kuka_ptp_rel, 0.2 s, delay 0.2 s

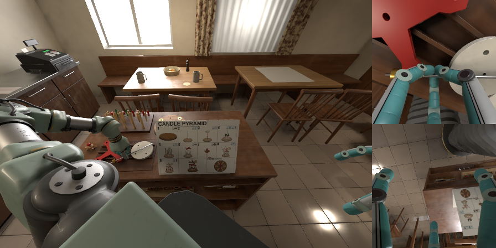R joints 105 45 -75 116 -121 138 113, 403 -204 391, 0 0 -100, 0 100 0, 142, tips 0 -82 147, 71 41 147, -71 41 147. L joints 65 101 -106 107 -114 57 2, 213 581 41, 1 0 -100, 99 16 1, 3, tips 0 9 145, 7 -3 145, -11 -6 146. Torso joints 446. Base. Head 37 42. Camera 91 52 668, 59 44 -68, 60 -80 0

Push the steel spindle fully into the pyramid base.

R: PTP_REL {A1 -0.09, A2 -0.02, A3 0.00, A4 0.03, A5 -0.04, A6 -0.06, A7 0.06}
L: PTP_REL {A1 2.62, A2 1.11, A3 -0.26, A4 0.78, A5 -0.61, A6 2.91, A7 -1.51}
L: GRIP(0.0)
